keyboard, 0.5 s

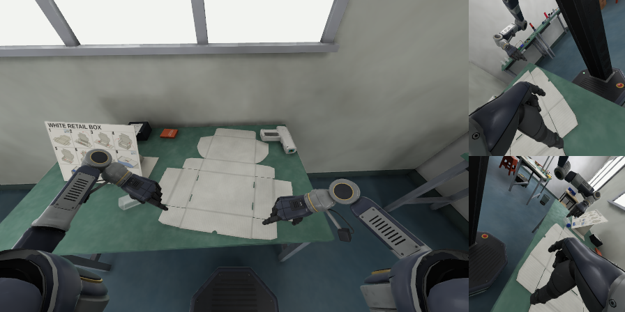R 162 573 194, -14 99 0, -99 -14 -3, 67, tips 15 -9 124, 15 102 125, 6 44 75, -10 40 67, -22 39 60. L -310 574 261, 13 99 -4, -94 14 31, 67, tips 15 9 124, 15 -102 125, 6 -44 74, -10 -40 66, -21 -39 60. Base. Head 0 48. Camera 1449, 0 75 67, 100 0 0

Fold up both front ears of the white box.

R> a1 f37 s1 x35 thumb 1 19 -17 index 0 -15 -12 L> f38 x36 thumb 0 -19 -18 index 1 19 -18
